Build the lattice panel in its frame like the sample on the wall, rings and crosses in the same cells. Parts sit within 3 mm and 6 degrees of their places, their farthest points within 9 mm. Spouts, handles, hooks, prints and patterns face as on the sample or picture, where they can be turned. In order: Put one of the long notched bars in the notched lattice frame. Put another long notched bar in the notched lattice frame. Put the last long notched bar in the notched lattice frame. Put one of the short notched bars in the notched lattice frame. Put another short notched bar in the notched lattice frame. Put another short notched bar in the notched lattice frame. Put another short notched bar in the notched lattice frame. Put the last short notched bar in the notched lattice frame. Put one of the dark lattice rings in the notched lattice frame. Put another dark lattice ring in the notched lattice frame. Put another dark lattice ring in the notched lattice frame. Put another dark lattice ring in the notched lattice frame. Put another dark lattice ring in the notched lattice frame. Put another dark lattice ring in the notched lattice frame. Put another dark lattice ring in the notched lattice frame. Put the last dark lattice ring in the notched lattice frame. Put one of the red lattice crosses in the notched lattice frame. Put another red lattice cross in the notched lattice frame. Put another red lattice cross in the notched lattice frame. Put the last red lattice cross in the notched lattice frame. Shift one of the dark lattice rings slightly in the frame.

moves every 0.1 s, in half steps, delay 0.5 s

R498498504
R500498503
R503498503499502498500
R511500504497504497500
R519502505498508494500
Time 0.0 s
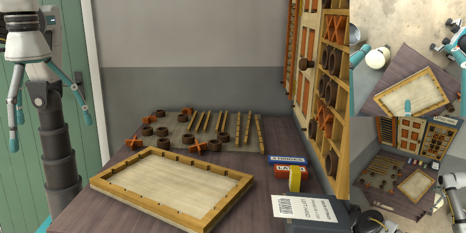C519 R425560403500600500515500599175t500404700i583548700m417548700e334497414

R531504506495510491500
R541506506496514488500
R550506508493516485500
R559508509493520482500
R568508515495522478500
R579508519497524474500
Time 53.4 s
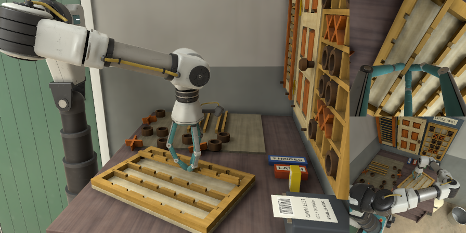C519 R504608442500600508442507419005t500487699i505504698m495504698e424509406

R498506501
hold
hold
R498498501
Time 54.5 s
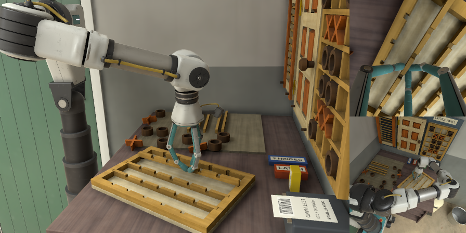C519 R505609442500600508442507419005t500487699i505504698m495504698e424510406

Rt500511497i494491497m507492496
Rt500505498i497496498m503496498
Rt500500499i500501500m500501500
Rt500499500i501501500m499501500
Rt500499500i502501500m499501500
Rt500499500m499500500
R498496504
R498488504t500495500i506503500m493503500
R498476504496500501500t500499501i504501502m496501502
R498470510490500500500t500504501i500498502m501498502
R495472519486500501500t500504500i499498501m502498501
R496480521487500500500t500506500i496497500m505497500
R496488514t500506500i496497500m501499500
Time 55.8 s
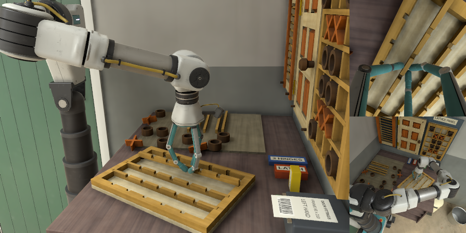C519 R505609442500600508442506419010t500484699i507506698m493506698e424510406

hold
Rt500506500i496498500
Rt500506500i496498500
Rt500502500i499500500m501499500
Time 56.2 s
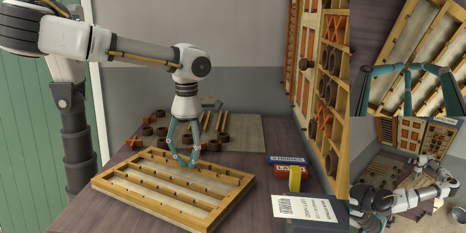C519 R504605443500600502442502419011t500486700i509506699m491505700e425508407

Rt500507497i491494496m511494496
R498502501t500505497i493495497m508495497
R498506501t500505498
R498510501
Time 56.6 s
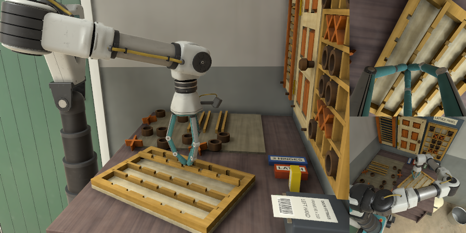C519 R504604444500600500442500419002t500493700i505503700m492504700e426507407

R497510503
R497512503
R497516503
R497520503
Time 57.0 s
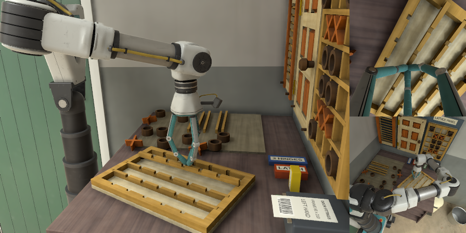C519 R504604444500600500442500419000t500495699i504503700m494503699e426507407

R498520504
R498518504i495496498
R498518504m506497498
R497518503
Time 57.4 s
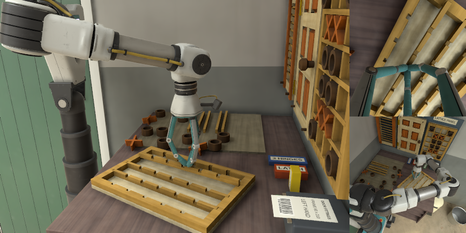C519 R504605443500600500442500419000t500494699i503503699m494503699e427508407

R497518503
R497522503t500504498
R497526503
R497530503
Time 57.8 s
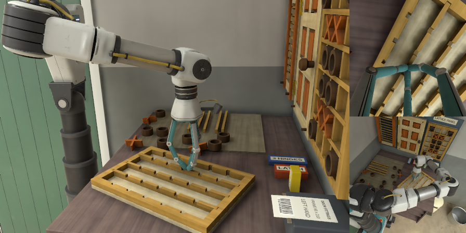C519 R504608443500600500442500419000t500495699i504503699m494503699e427509408

R497534503t500504499
R497538503t500508497i490493497m511494497
R497540503500500503500t500515494i481488492m520489492
R503500500500500500500t500520491i474483488m526485488
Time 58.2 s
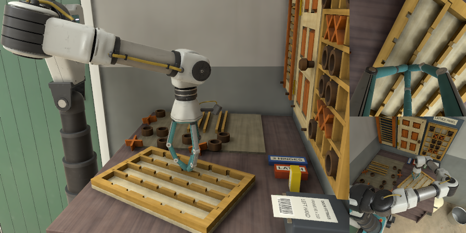C519 R504609444500600500442500419000t500495699i504503699m494503698e427509408

hold
hold
Rm526486488
hold
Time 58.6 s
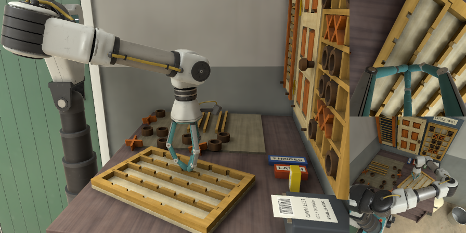C519 R504609444501600500442500419000t500496698i504504697m495503697e428509408

R497502503
R497496503t500518493i478485489m524488489
R497482503t500509497i488492495m513493495
R498460510500502500500t500506497i491494496m510495496
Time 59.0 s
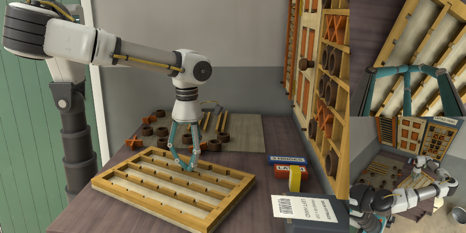C519 R505609443501600500441500419000t500496698i502503698m494502698e427509408

R498436527500506500500t500499499i498498498m503499498
R500426554500514500500t500491500i508504500m494504500
R505438586500522500500t500487501i513507501m489507501
R506458613500528500500t500490501e554484526
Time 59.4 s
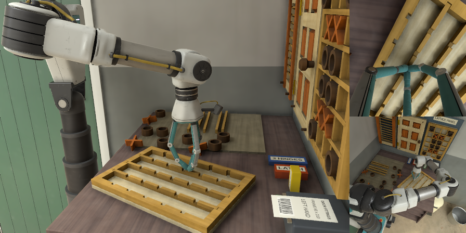C519 R505609443501600500441500419000t500496698i502503699m495502698e427509408

R506480626500532503500i506503501m495503501e565488533
R505490631500536503500e575492542
R505496631501540502500e576496547
R505498631500544500500
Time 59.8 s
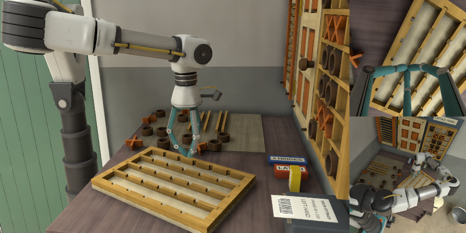C519 R505599449501600500437501422006t500489698i507505698m492503698e427507408

R505498631500546500500t500501500
R505498631500548500500i499499500m501500500
R505498631502548499500
R505498631502548499500
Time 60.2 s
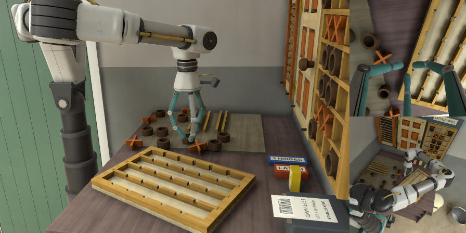C519 R507595471500600500423500436023t500482699i516510700m484508700e439504413

R505498631500546500500
R505498631500546500500e568500584
R507498630500544500500e563502588
R507498630502542499500e558502592
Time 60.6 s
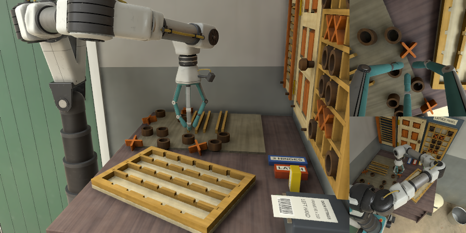C519 R508595494500600499408500461022t500483699i515509700m484508700e453504424

R505502631500538500500e553510596
R505510624500534500500e548512598
R503524613500530500500e539516594
R503536590502524499500e528524573
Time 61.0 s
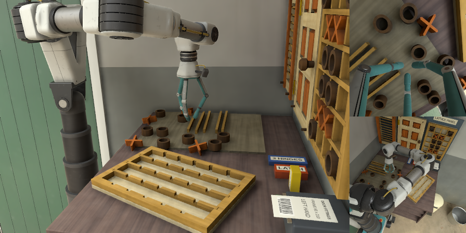C519 R509595517500600500401500488021t500483699i515509700m485508699e467504439

R501544556502514499500
R500540526502508499500
hold
hold
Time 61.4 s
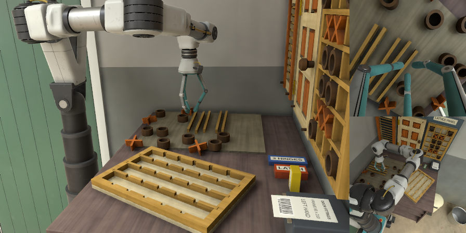C519 R511596540499600499401499512021t500483699i515509700m485508699e478505458

hold
hold
R497510503
R497522503
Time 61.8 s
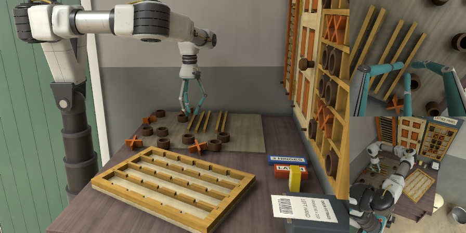C519 R512603549499600500402499521021t500483699i515509700m485508699e482509468

R497532503
R498532501
R498530501
R498526501
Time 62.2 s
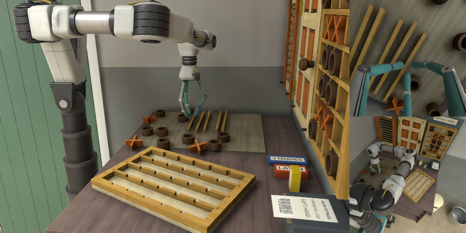C519 R512604549500600500402500521021t500483699i515509700m485508699e482510468

hold
hold
R497500503
Rt500502500i497498500m503499500
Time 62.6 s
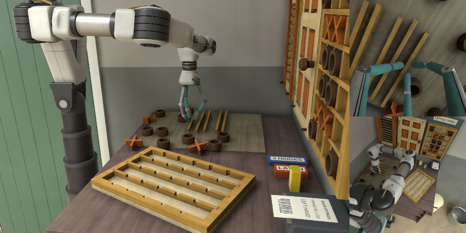C519 R511610549500600500402500521021t500483699i515509700m485508699e482513469

Rt500504500i495497500m505498500
hold
Rt500504501m503498500
Rt500502499i496497498m503498498
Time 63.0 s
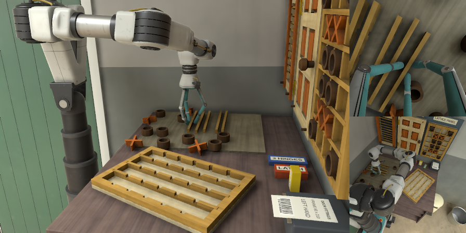C519 R511612549500600500402500521021t500483699i515509700m485508699e482515469

Rt500506497i491494496m508495496
R500496503t500509496i487492494m512492495
R500482503t500510496m510493496
R500464503t500511496i493493497m507493497
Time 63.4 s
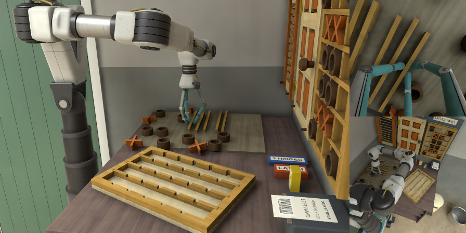C519 R511613549500600500402500521014t500486699i511506700m489507700e482515469

R498440501t500510497i491493496m508494496
R498424501m509493496
R498422501
R497432503
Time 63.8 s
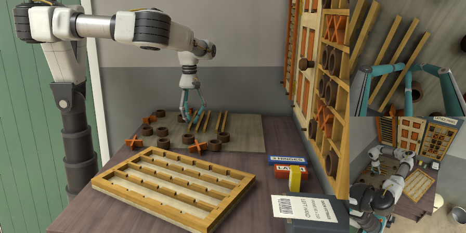C519 R511612549500600500402500521006t500487699i505505698m494505697e482515469

R497458503
hold
R498494501
hold
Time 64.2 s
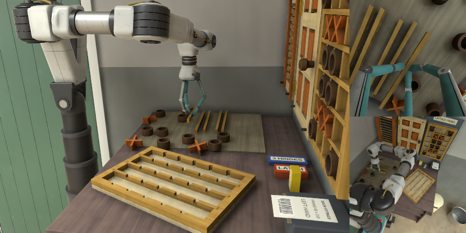C519 R512602549500600500402500521005t500487698i505505698m495505697e482510468

hold
hold
hold
hold
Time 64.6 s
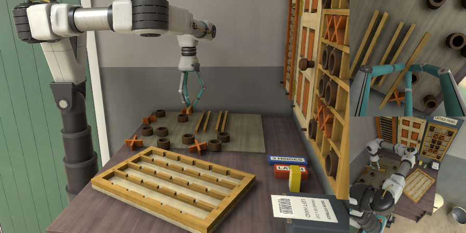C519 R511595549500600500402500521005t500487698i505505698m495505697e481506467

hold
R498484488
R498470468499502498500
R498466437500504497500
R496472408500506497500
R496484386502508499500
R497490374500510500500e445492396
R497496372499510498500e439494398
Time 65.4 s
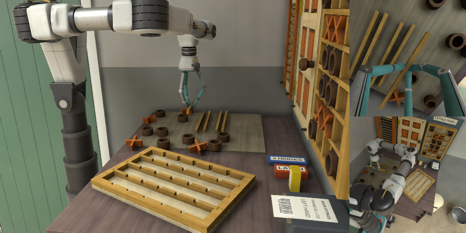C519 R511595548500600500402500521005t500487698i505505698m495505697e481505467

R497496374499510498500e435494403
R497498374499512498500e429498408
R497498374499512498500e426502411
R497498372499512498500
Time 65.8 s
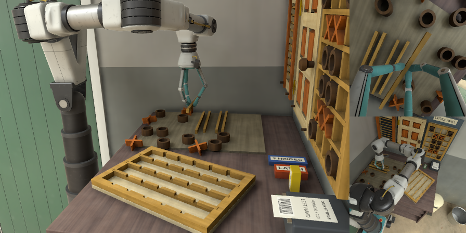C519 R511590534501600500403501524005t500487698i505505698m495505697e475502453

R496496373500514497500i492492496m508493496
R496498373500514497500
R496498373500514497500
R497498372500514497500
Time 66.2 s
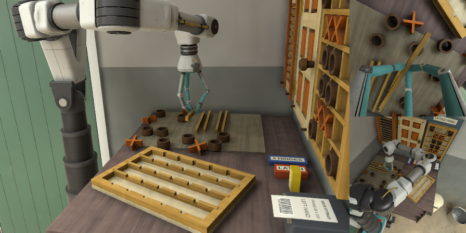C519 R511589510502600501405502531005t500487698i505505698m495505697e464501435

R497498372500514497500
R497498372500514497500
R497496372499512498500
R496498373499512498500
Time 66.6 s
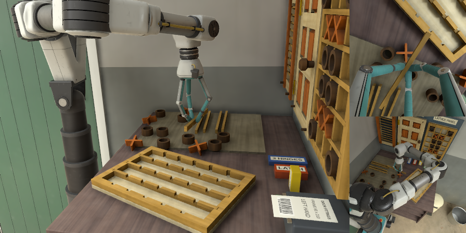C519 R511590487504600501408503538005t500487699i505505698m495505697e449502421

R497498374500512497500
R497498374500512497500e440498473
R498498373499512496500e448500480
R498508376499510496500e456502484
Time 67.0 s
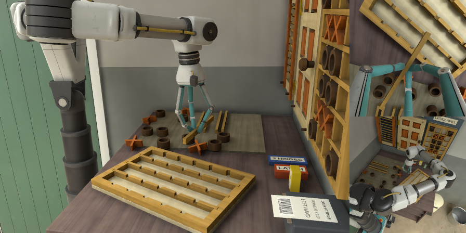C519 R511589466506600501411504545005t500487699i505505698m495505697e435504411

R497524382500510497500
R495548401
R497566426499506498500
R497566458499504498500
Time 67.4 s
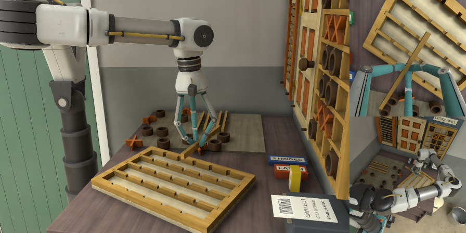C519 R510590440507600502415505553005t500487699i505505698m495505697e423505406

R499552483
R499530498
hold
hold
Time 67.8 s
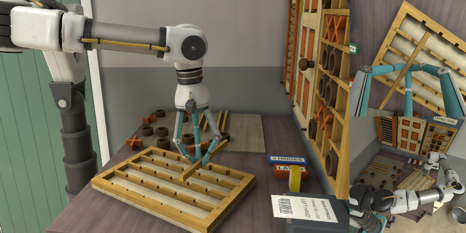C519 R510594419508600502419506558005t500487699i505505698m495505697e417506404

hold
hold
hold
R497494503
